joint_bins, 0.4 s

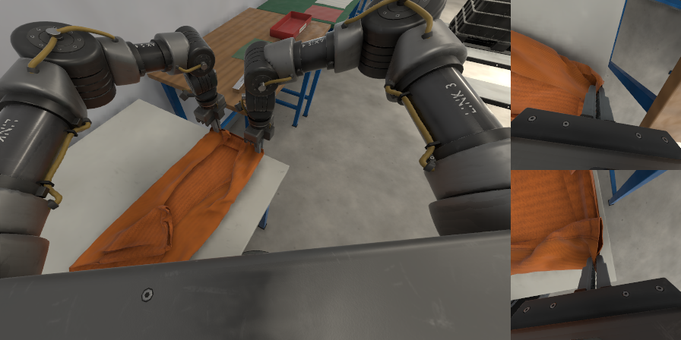R joints 101 5 -113 91 -68 11 -59, 519 -54 73, -1 0 -100, 82 -58 -1, 5. L joints 96 6 -110 65 -71 11 25, 632 96 73, 7 -4 -100, 81 -58 8, 3. Torso joints 691. Base. Head -5 58. Camera 119 -6 572, 53 -5 -85, -9 -100 0

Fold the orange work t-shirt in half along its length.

138 130 139 135 122 141 137 4 145 146 126 167 137 127 146 3 129 128 128 128 128 128
